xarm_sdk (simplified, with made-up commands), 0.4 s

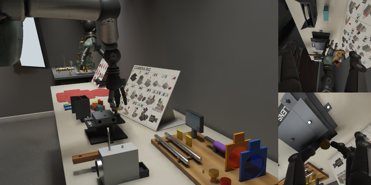R 485 118 100, -1 0 -100, 59 81 0, 29, tips 0 -24 145, 23 81 144, 0 23 146, -23 78 145. L 452 354 279, -1 -48 -88, 100 0 -1, 126, tips 0 76 145, 23 -74 147, 0 -74 147, -23 -74 147. Base. Camera 207 -990 406, 33 92 -21, 94 -35 -5
right.set_servo_cartesian([484.6, 117.7, 100.1, -179.7, -0.3, 143.8])
right.set_gripper_position(194)
right.move_thumb(0.0, -23.5, 144.7)
right.move_index(23.0, 81.2, 144.2)
right.move_middle(0.0, 23.0, 146.2)
right.move_ring(-23.0, 77.9, 145.1)
left.set_servo_cartesian([452.3, 354.2, 278.6, -179.5, 28.5, 90.2])
left.set_gripper_position(850)
left.move_thumb(0.0, 75.7, 144.9)
left.move_index(23.0, -74.1, 146.5)
left.move_middle(0.0, -74.1, 146.5)
left.move_ring(-23.0, -74.1, 146.5)
base.move(0.0, 0.0, 0.0)

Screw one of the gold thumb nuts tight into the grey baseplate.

right.set_servo_cartesian([485.1, 117.6, 100.3, -179.9, -0.4, 193.1])
right.set_gripper_position(223)
right.move_thumb(0.0, -25.4, 144.7)
right.move_index(23.0, 95.2, 135.5)
right.move_middle(0.0, 24.5, 146.2)
right.move_ring(-23.0, 95.5, 134.3)
left.set_servo_cartesian([452.3, 354.0, 278.7, -179.5, 28.4, 90.2])
base.move(0.0, 0.3, 0.0)
